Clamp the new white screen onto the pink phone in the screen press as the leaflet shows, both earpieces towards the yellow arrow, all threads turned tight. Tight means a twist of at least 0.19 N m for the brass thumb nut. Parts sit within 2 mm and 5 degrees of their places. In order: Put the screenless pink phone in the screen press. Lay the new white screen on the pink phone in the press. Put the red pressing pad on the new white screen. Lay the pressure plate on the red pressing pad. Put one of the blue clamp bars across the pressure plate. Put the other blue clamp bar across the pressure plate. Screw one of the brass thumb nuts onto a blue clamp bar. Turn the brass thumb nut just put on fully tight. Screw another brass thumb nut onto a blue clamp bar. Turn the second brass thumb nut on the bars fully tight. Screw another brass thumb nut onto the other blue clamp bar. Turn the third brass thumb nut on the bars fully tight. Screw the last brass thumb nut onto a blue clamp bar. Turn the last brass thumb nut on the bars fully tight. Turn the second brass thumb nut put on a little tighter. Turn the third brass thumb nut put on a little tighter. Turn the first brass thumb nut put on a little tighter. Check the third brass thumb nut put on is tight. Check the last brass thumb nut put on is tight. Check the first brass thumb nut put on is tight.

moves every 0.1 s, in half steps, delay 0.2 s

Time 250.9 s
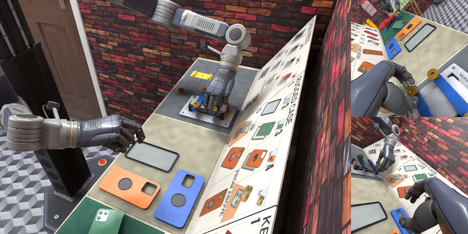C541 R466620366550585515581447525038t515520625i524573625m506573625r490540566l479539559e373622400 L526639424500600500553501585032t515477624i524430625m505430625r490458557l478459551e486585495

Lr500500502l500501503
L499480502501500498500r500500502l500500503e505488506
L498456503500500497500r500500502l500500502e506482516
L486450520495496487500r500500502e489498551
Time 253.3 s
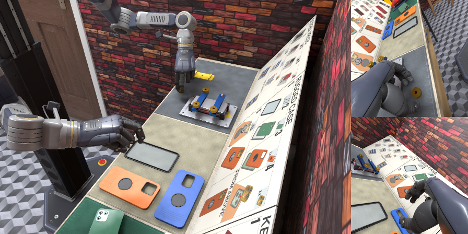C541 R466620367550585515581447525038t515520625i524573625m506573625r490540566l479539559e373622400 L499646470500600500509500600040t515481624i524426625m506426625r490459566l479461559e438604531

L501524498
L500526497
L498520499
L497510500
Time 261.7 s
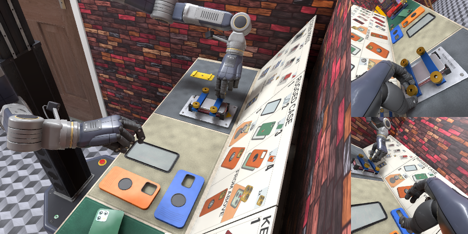C541 R466620367550585515581447525038t515520625i524573625m506573625r490540566l479539559e373622400 L536639445500600501520499598022t515472624i524434626m505435625r489457556l478458551e479588512

L498498496498402499500m501495500r501503503l500500503e446536535
L498496496498406499500r500501505l500501503
L497496498500408500500r500501503l501502506
L497498498500406500500r500499505
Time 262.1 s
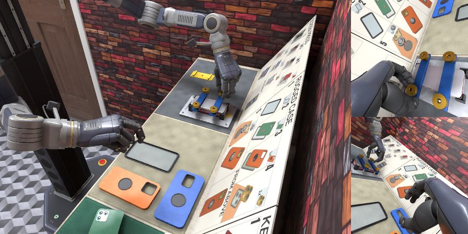C541 R466620367550585515581447525038t515520625i524573625m506573625r490540566l479539559e373623400 L536639445499600500448499586033t515477624i524428626m506429625r490459558l478459553e467596520

L498498499501404498500i500501500r500501505
L498498499501400498500r500501505
L498500499500398500500l500500502e517520434
L498500499502398501500
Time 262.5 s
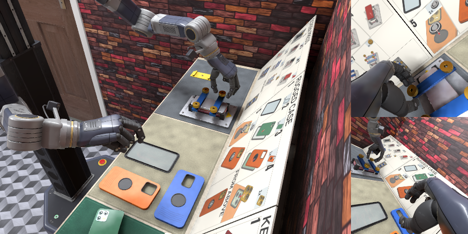C541 R466620367550585515581447525038t515520625i524573625m506573625r490540566l479539559e373623400 L536638445500600500408500540034t515478624i524428626m506428625r490459563l478461558e463602515

L499500502502398501500
L497500500502398501500l501500500e544484416
L497500500502398501500
L496498499502398501500
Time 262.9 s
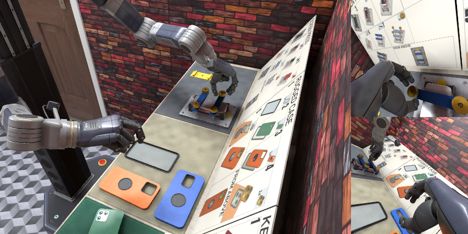C541 R466620366550585515581447525038t515520625i524573625m506573625r490540566l479539559e373623400 L537638445500600499406499465034t515478624i524429625m506428625r490460566l478461560e468605500

L494498498503408502500
L494498498503446502500
L496498499502482501500
hold
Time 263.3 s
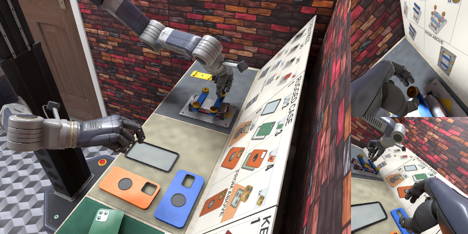C541 R466620366550585515581447525038t515520625i524573625m506573625r490540566l479539559e373622400 L537638445500600500459500409034t515478624i524429625m506428625r490460566l479461559e477599480

hold
Lt500496500i500505500m500505500
Lt500490500m500510500
Li500506500m500505500
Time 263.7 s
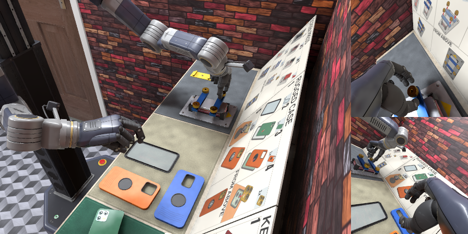C541 R466620366550585515581447525038t515520625i524573625m506573625r490540566l479539559e373622400 L536638445500600500462500407034t515478624i524429625m506428625r490460566l479461559e477599479

Lt500497501i500506500m500505500
Lt501498499i500502499m500501499
Lt502486496i499506498m499507497r500500498l500500498
L499500502500510500500t503475491i498510496m499511495r500500497e502500511
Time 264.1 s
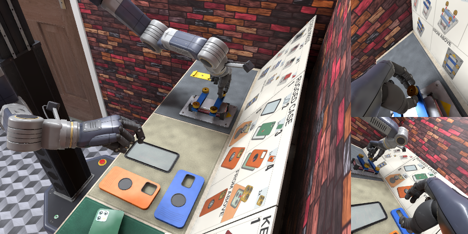C541 R466620366550585515581447525038t515520625i524573625m506573625r490540566l479539559e373622400 L536638445500600500462500408021t515472625i524436626m506436625r490460566l479461559e477599479

L500500503500544500500t503474490i498511496m499511495l501500497e492512543
L500498503498578499500t502473490i498513496m500512496r500500497
L499498504498594499500r500500497l501499497
L500500503500598500500t502474490e462520583
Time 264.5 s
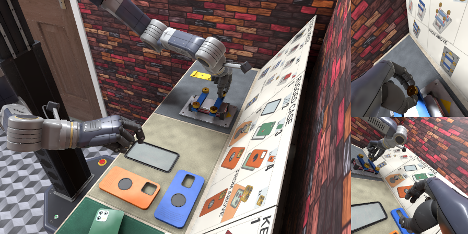C541 R466620366550585516581447524038t515520625i524573625m506573625r490540566l479539559e373623400 L536638445499600500442500418017t515470624i523437624m505438624r490460563l479461557e474602488

L499500502500598500500t502476491i499511497m500510496r500500497l500500498
L499500502500598500500t501478492i499509497m500508496r500499497l500500498e461506577
L499500502498598499500t500481494i499508498m500507497l500500498
L499500502498600499500t500483494r500499497l500499498e477488567
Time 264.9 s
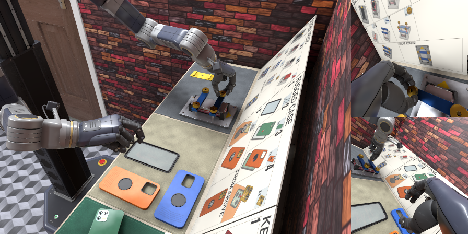C541 R466620366550585516581447525038t515520625i524573625m506573625r490540566l479539559e373622400 L536638445499600500403499477017t516470624i524437625m506439625r490460560l479460554e466605504

L498500499498600499500t500484495i499507498m499506498r500499498
L498500499498598499500t500485495l500499499
L497500500498596499500i499507498r500499499l500499499
L497500500499594502500t500484495r500499499
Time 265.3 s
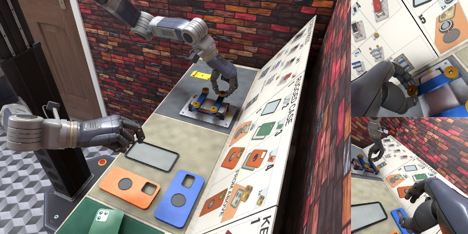C541 R466620367550585515581447525038t515520625i524573625m506573625r490540566l479539559e373623400 L536638445500600501413499549018t515470624i524437625m506438625r490459557l478460552e464601517

L499500502499592502500l500499499
L497500500498592499500t500484495i498508497m500508497r499499499
L497500500498596499500
L497500500499598502500
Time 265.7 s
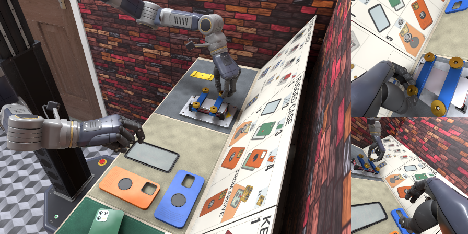C541 R466620366550585515581447525038t515520625i524573625m506573625r490540566l479539559e373623400 L536638445500600501465499594017t515470624i524437625m505438625r490458556l478458551e472592518

L497498500499598502500t501483495r500499500e570446432
L497498500500592500500t501481494i499509497m500509496
L497498500500560500500
L496498499500524500500
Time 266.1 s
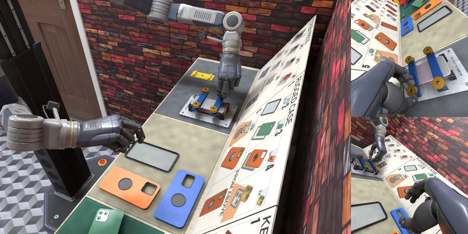C541 R466620366550585515581447525038t515520625i524573625m506573625r490540566l479539559e373623400 L536638445500600500528500596018t514470624i523437625m505438625r490457556l478458551e482585509

hold
L497498500
hold
L497498500500494500500t501484495i499507498m500508497
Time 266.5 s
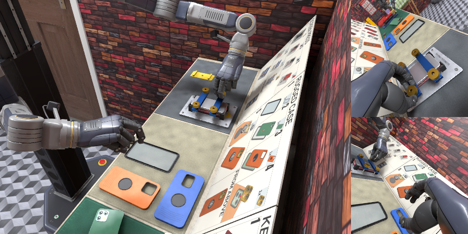C541 R466620367550585515581447525038t515520625i524573625m506573625r490540566l479539559e373622400 L536638445500600500553500585017t514470624i524437625m505438625r490457556l478458551e487581501

L497498500500462500500t500494498i499503499m500503499
L497498500501426498500t500501500i500499500m500499500e455538568
L497498500501406498500t501502500i500498500m500498500
L497500500500402500500t501503500i500497500m500497500
